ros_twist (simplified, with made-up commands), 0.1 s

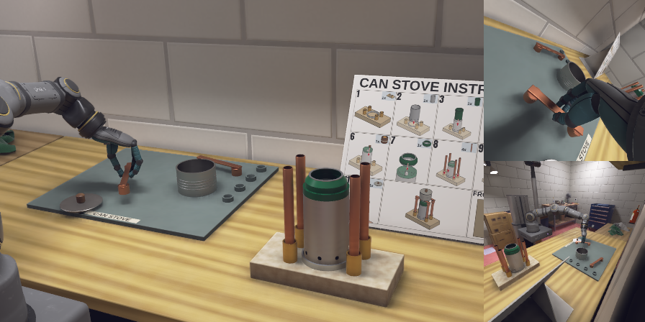R 612 148 61, 2 -5 -100, 41 -91 5, 10, tips 12 26 105, 19 47 106, 3 49 105. Base. Camera -420 -670 573, 83 43 -36, 44 -90 -5

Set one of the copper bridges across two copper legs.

twist: {linear: {x: 0.000, y: -0.001, z: 0.028}, angular: {x: 0.00, y: 0.00, z: 0.00}}
gripper: {position: 0.000}
thumb: {thumb_x: 0.000, thumb_y: 0.000, thumb_z: 0.000}
index: {index_x: 0.000, index_y: 0.000, index_z: 0.000}
middle: {middle_x: 0.000, middle_y: 0.000, middle_z: 0.000}
cmd_vel: {linear: {x: 0.000, y: 0.000}, angular: {z: 0.00}}
